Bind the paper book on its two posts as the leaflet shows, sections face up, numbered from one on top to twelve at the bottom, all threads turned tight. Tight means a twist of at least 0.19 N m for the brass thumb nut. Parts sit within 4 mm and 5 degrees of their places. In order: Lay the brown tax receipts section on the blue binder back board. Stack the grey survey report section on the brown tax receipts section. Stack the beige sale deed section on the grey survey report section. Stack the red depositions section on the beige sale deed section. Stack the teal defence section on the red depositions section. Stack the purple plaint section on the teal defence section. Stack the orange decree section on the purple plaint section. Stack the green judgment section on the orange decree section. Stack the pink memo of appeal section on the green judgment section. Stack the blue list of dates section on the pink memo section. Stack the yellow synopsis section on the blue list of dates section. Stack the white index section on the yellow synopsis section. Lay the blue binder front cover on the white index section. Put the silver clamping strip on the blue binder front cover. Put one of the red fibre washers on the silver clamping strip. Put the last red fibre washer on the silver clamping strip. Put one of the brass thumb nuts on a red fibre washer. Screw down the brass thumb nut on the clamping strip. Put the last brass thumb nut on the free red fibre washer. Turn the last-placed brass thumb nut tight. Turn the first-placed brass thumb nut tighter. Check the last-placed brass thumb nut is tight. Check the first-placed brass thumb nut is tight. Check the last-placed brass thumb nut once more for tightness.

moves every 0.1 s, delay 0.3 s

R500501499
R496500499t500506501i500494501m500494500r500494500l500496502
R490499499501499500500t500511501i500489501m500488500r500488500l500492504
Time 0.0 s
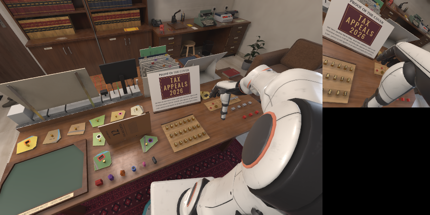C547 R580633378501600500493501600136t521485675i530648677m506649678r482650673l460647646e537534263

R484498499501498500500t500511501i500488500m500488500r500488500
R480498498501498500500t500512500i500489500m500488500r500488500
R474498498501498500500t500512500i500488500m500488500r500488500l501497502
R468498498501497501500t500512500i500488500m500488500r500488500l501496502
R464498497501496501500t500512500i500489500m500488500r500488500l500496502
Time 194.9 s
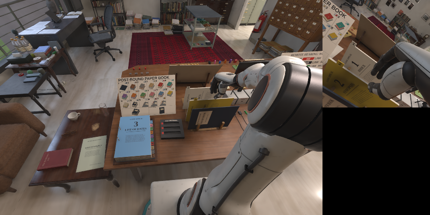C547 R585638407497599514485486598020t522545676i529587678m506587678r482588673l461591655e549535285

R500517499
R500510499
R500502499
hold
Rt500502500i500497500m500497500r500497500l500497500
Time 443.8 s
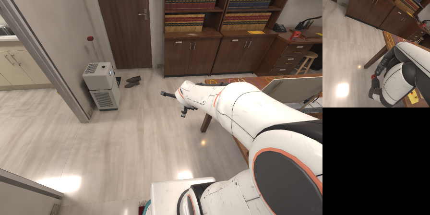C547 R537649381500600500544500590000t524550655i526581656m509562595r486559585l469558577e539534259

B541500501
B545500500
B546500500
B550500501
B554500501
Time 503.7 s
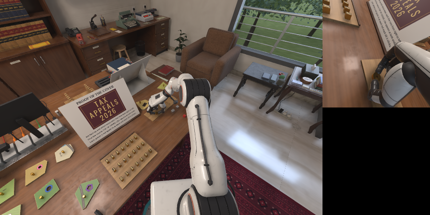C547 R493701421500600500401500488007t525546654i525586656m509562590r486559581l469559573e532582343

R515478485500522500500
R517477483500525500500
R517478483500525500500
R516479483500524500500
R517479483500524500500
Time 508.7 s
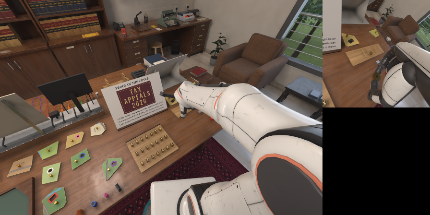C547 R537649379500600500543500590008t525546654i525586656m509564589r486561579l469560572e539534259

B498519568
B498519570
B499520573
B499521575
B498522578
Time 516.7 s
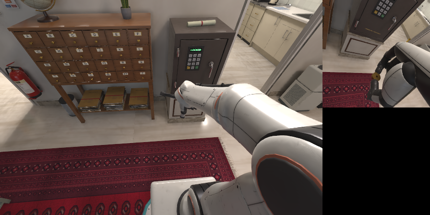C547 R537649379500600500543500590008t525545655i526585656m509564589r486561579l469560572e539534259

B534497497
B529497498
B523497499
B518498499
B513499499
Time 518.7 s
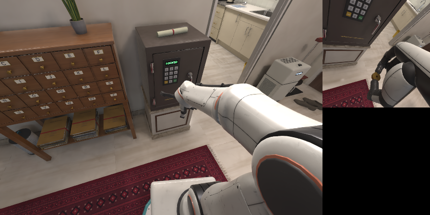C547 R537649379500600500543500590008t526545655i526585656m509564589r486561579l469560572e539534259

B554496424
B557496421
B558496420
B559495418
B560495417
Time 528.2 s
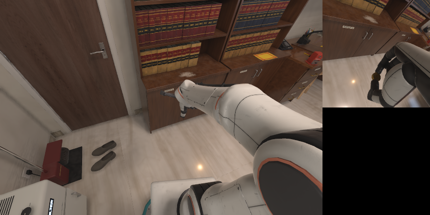C547 R537648380500600500543500590008t525546654i525586656m509564589r486561579l469560572e539532258

B556496421
B557496420
B558496419
B559495417
B560495416
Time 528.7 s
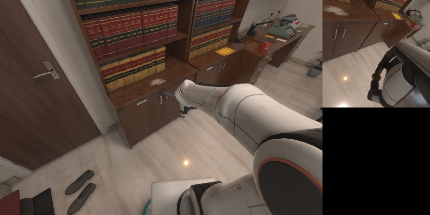C547 R537648379500600500543500590008t525546654i525586656m509564589r486561579l469560572e539532258

B560495416
B559496417
B558496418
B557496420
B556495421
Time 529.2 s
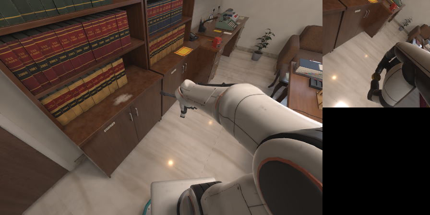C547 R537648379500600500543500590008t525546654i525586656m509564589r486561579l469560572e539532258

Ri501492496 B553496425
B551497428
B549497431
B546497435
B543497439
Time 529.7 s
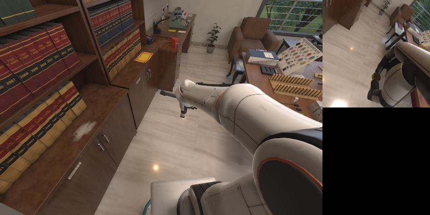C547 R537648379500600500543500590008t525546654i525586656m509564589r486561579l469560572e539532258

B539498445
B536499450
B532499456
B528499461
B523499467
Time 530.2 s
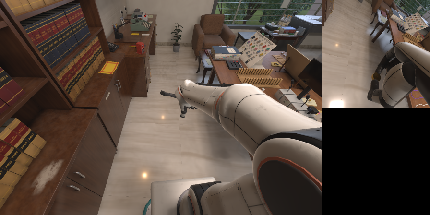C547 R537648379500600500543500590008t525545654i525585656m509564589r486561579l469560572e539532258

B519499474
B515500480
B510500486
B504500493
hold
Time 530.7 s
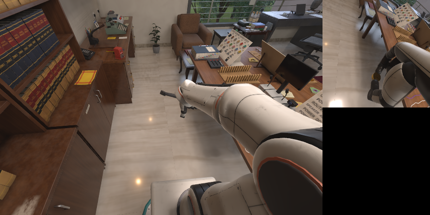C547 R537648379500600500543500590008t525545654i525585656m509564589r486561579l469560572e539532258

hold
hold
hold
hold
B503500500
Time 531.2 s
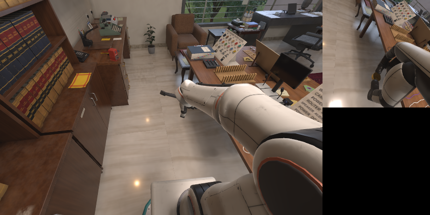C547 R537648380500600500543500590008t525545654i525585656m509564589r486561579l469560572e539532258

B509501500
B515501501
B520501501
B525502501
B531502502
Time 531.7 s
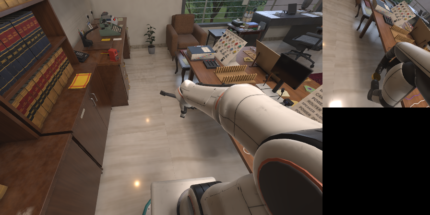C547 R537648380500600501543500590008t525545654i525585656m509564589r486561579l469560572e539532258

B536502502
B541503502
B545504502
B549504502
B554503503
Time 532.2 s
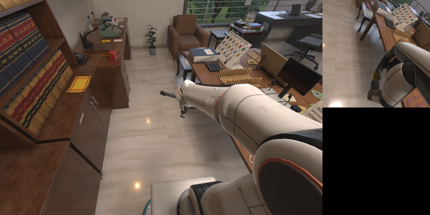C547 R537648380500600501543500590008t525545654i525585656m509564589r486561579l469560572e539532256

B558504503
B560504503
B563505503
B567505503
B569505503
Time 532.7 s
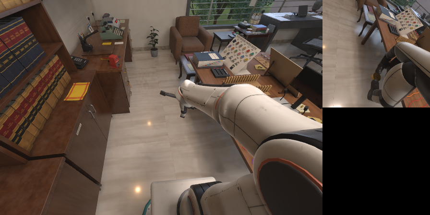C547 R537648379500600500543500590008t525545654i525585656m509564589r486561579l469560572e539532255

B570505504
B571505504
B573505503
B573505503
B573506504
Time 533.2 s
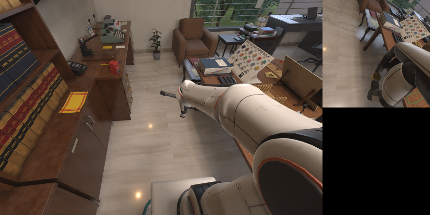C547 R537648380500600500543500590008t525545654i525585656m509564589r486561579l469560572e539532254

B573506504
B572505504
B570504503
B569505503
B566505503
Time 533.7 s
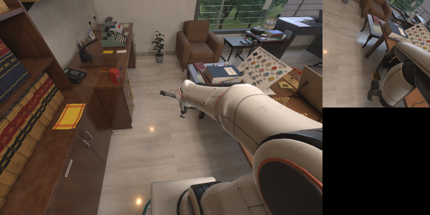C547 R537648379500600500543500590008t525545654i525585656m509564589r486561579l469560572e540532254

B564505503
B561504503
B557504503
B553504503
B549504503
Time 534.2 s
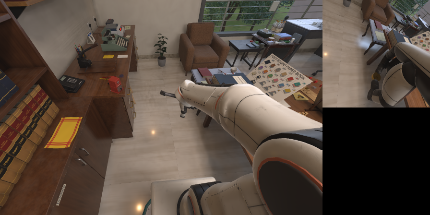C547 R537648379500600500543500590008t525545654i525585656m509564589r486561579l469560572e539532255

B545503502
B540503502
B536503502
B530502501
B524501501
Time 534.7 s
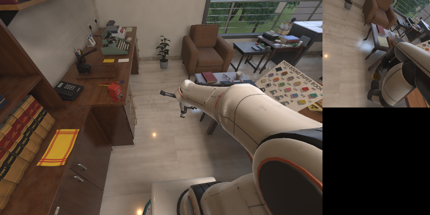C547 R537648379500600500543500590008t525545654i525585656m509564589r486561579l469560572e539532256

B519501501
B514501501
B508501500
hold
B503502496
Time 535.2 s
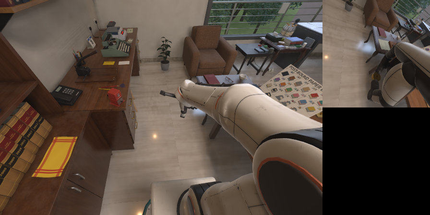C547 R537648379500600500543500590008t525545654i525585656m509564589r486561579l469560572e539532257

B506504489
B510507482
B514509476
B519511469
B522514463
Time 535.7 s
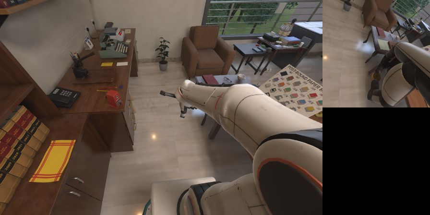C547 R537648380500600500543500590008t525545654i525585656m509564589r486561579l469560572e539532258

B526516456
B529518450
B533519445
B536521440
B539523436
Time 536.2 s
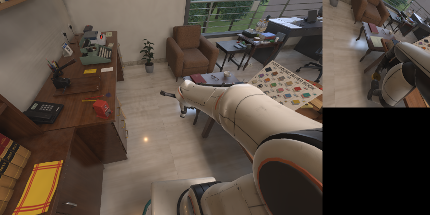C547 R537648380500600501543500590008t525545654i525585656m509564589r486561579l469560572e540532257

B541524432
B544525427
B546526424
B547527422
B548527419
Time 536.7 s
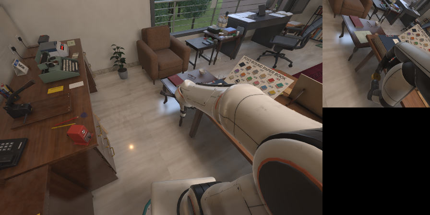C547 R537648380500600500543500590008t525545654i525585656m509564589r486561579l469560572e541532256

B550528417
B550528417
B551529416
B550528417
B549528418
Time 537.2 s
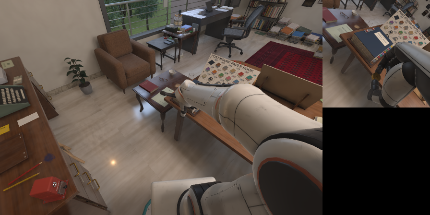C547 R537648380500600500543500590008t525545654i525585656m509564589r486561579l469560572e541532256

B548527419
B548527419
B547527422
B545526426
B543524429
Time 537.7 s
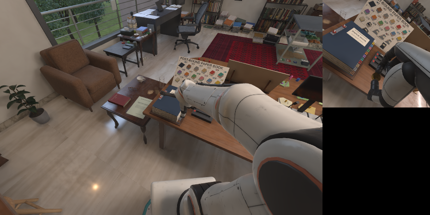C547 R537648380500600500543500590008t525545654i525585656m509564589r486561579l469560572e541532256

B540523433
B537522437
B534520443
B531519447
B527517454
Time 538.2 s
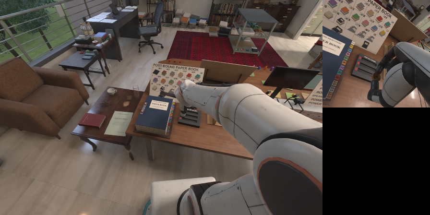C547 R537648379500600500543500590008t525545654i525585656m509564589r486561579l469560572e540532256

B524515460
B521513465
B516510472
B512507479
B508505485
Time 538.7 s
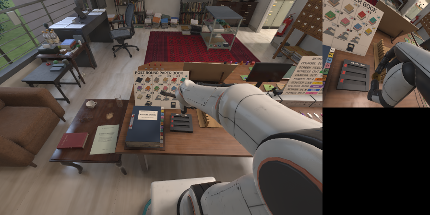C547 R537648379500600500543500590008t525545654i525585656m509564589r486561579l469560572e540532257

B504503492
hold
hold
hold
hold
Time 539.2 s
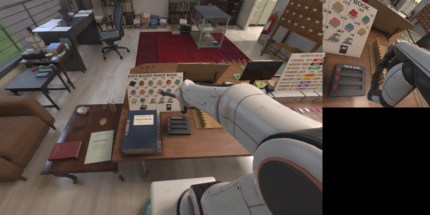C547 R537648379500600500543500590008t525545654i525585656m509564589r486561579l469560572e539532258

R491496497
R479494495500501500500
R462497492500506500500
R448504491499513500500
R441510490499518500500
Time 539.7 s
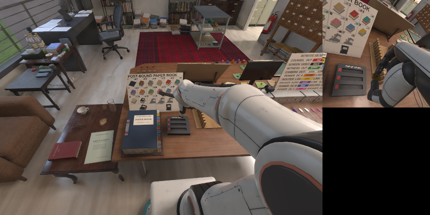C547 R534647379500600501543500590008t525545654i525585656m509564589r486561579l469560572e539532257

R439514491499522500500
R440517491499524501500
R441518491498524501500
R441518490498524501500
R440519491498524501500
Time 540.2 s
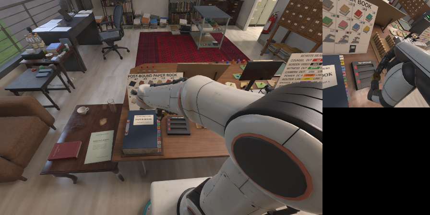C547 R505650374501600502569498572008t525545654i525585656m509564589r486561579l469560572e535532270

R442520491498523501500
R441522491498524502500
R443525491499524502500
R446528492499523502500
R457528493499516502500
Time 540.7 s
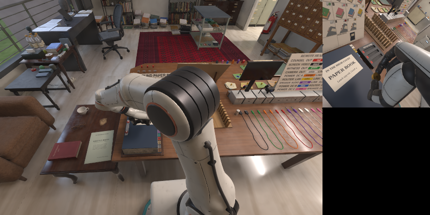C547 R473660370502600501594498534008t525545654i525585656m509564589r486561579l469560572e510541292

R469525495499508502500
R483517497499503502500
R493509499
R498503500
hold
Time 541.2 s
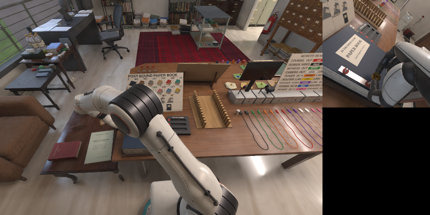C547 R449674366502600501600498504008t525545654i525585655m509564589r486561579l469560572e488559304

hold
R501499499500500501500
hold
R501500499
R501502499
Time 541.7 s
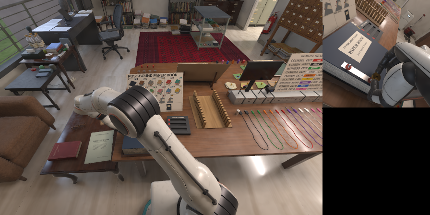C547 R448676366501600500600499504008t525545654i525585655m509564589r486561579l469560572e486561305

R501504498
R501504499
R501504499
R501504499
R501504499
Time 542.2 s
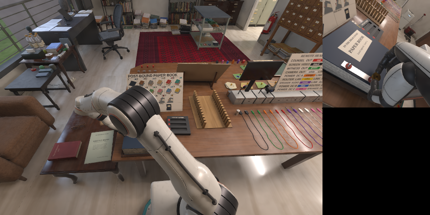C547 R448677366500600500600500504008t525545654i525585655m509564589r486561579l469560572e486561305

hold
R501500499
hold
hold
hold
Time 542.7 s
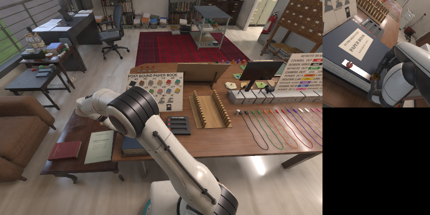C547 R448680366500600500600500504008t525545654i525585655m509564589r486561579l469560572e485562305

hold
hold
R502498499
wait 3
R501503499
R501506499t500506498i501495498
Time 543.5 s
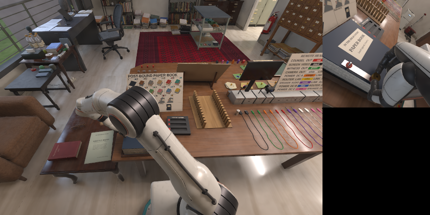C547 R448679366500600500600500504008t525545654i525585655m509564589r486561579l469560572e486562305

Rt500502499i500498499
R501501499t500499500i500501500
Rt500499500i500501500
Rt500498500i500502500
Rt500498500i500502500
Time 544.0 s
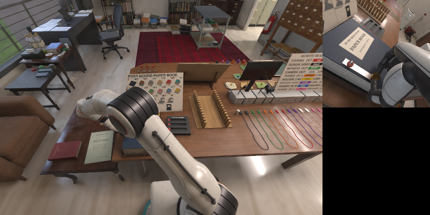C547 R448681366500600500600500504009t525545655i525586656m509564589r486561579l469560572e485563306

Rt499494500i499506500m500499503r500499502l500499502
Rt498489502i498511500m500499508
Rt498490502i498512502m500499508r500497508l501497507
Rm500500509r500498505l501498504
Ri499504502m500499508r500496506l501498507
Rm500499507r500497505l501499506
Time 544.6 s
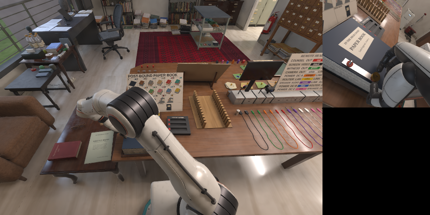C547 R448681366500600500600500504023t524535656i524596656m509563594r486560581l469558574e485563306

Rl501499506
Rr500500503
Rr500501502
hold
Rr500501502
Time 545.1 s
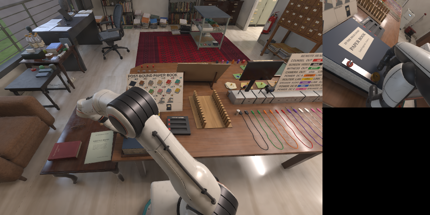C547 R448681366500600500600500504030t523531657i523602658m509562605r486555591l470555584e485563306

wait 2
R494497501
R487496501
R484497492500499500500
R483499484
R478499488
R473499499i501496499
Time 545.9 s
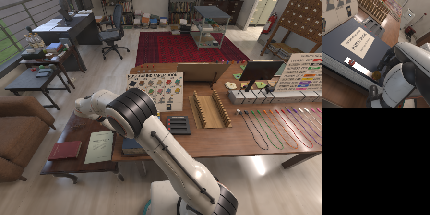C547 R445681366500600500600500504030t523531657i523602658m509562605r486557594l470555585e483564306

R481499517i501495499
R495500529i501495499
R514501526
R527503512
R528502496i499504502
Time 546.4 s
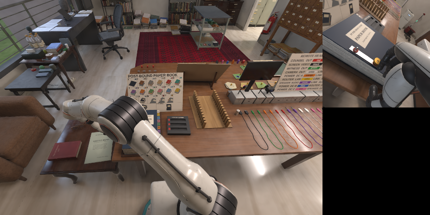C547 R434680364501600500600499504029t523531657i523601658m509562605r486557594l470555585e478571306

R522502482i499506502
R507501473i498508503
R491501469i497506502
R477499486
R473500500
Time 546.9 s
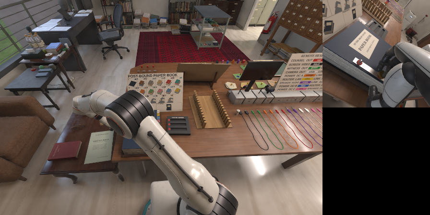C547 R443680369500600501600500506028t523531657i525598656m509562605r486557594l470555585e483566307

R482500517i500496499
R495499529i500495499
R514501527
R527502513
R528502495
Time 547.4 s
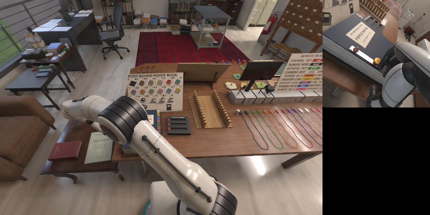C547 R434680364501600500600499504030t523531657i523603658m509562605r486557594l470555585e477571306

R522501481i499505502
R507500473i498505502
R491499474i498502501
R478499487
R473499500i500497499
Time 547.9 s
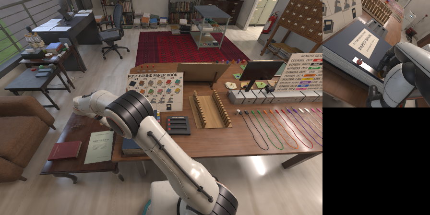C547 R443681368500600500600500505029t523531657i523602658m509562605r486557594l470555585e482566307

R481499517i500496499
R495499529i500495499
R514501527i500498500
R527503512i499501500
R528502494
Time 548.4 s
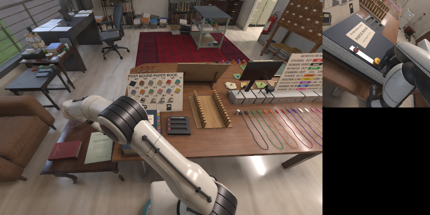C547 R434680364501600500600499504030t523531657i523603658m509562605r486557594l470555585e478571306

R521501481i498506502
R506500473i498507502
R491500471
R478499486i499499500
R474500500i499497500
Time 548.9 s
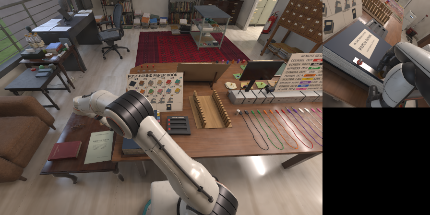C547 R443681369500600500600500506029t523531657i524601657m509562605r486557594l470555585e482566307

R482500517i500496499
R495500529i500495499
R514501527
R527503513
R528503495
